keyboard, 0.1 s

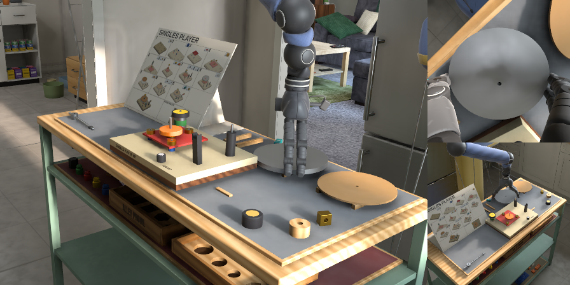R 209 471 1236, -1 100 -1, -6 -1 -100, 152, tips 0 -103 169, 15 103 170, -15 104 169. Base. Camera 500, 1 33 94, 100 -3 0

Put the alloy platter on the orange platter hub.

> d2 w2
